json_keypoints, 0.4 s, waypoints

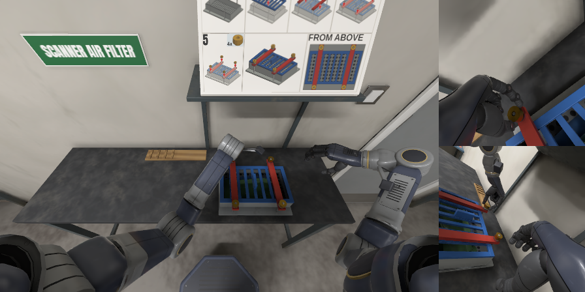R 453 -378 181, 21 31 -93, 53 76 38, 65, tips 15 7 124, 21 86 126, 4 87 125, -12 87 122, -28 89 109. L 546 -63 103, 0 0 -100, -100 9 0, 4, tips 0 -32 124, 31 -59 125, 7 -44 69, -10 -41 62, -22 -40 56. Base. Head 0 49. Camera 112 -2 685, 66 0 -75, 0 -100 0
{"right": {"points": [427.9, -415.1, 292.4, 430.7, -409.8, 165.3, 475.7, -345.7, 197.1], "thumb": [14.6, 6.9, 124.4], "index": [20.7, 86.2, 125.6], "middle": [4.2, 86.6, 125.2], "ring": [-12.5, 86.8, 121.9], "little": [-27.9, 89.1, 109.3]}, "left": {"points": [546.0, -63.4, 223.4, 533.6, -62.0, 103.5, 557.9, -64.2, 103.4], "thumb": [-0.2, -32.3, 124.4], "index": [30.5, -59.0, 125.2], "middle": [6.6, -44.2, 68.5], "ring": [-10.1, -40.9, 62.4], "little": [-21.7, -40.1, 56.1]}, "base": [0.0, 0.0, 0.000], "head": [0.001, 0.850]}

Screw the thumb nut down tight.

{"right": {"points": [427.9, -415.1, 292.4, 430.7, -409.7, 165.4, 475.7, -345.8, 197.1], "thumb": [14.5, 6.4, 124.3], "index": [20.7, 85.9, 125.6], "middle": [4.3, 86.6, 125.1], "ring": [-12.5, 86.6, 121.8], "little": [-27.9, 89.5, 109.0]}, "left": {"points": [546.0, -63.6, 223.5, 526.7, -61.6, 103.6, 564.9, -65.0, 103.5], "thumb": [15.2, -23.0, 124.8], "index": [16.2, -68.6, 125.5], "middle": [6.5, -44.4, 67.9], "ring": [-10.2, -41.3, 62.0], "little": [-21.4, -40.2, 56.1]}, "base": [-0.1, -0.1, 0.000]}
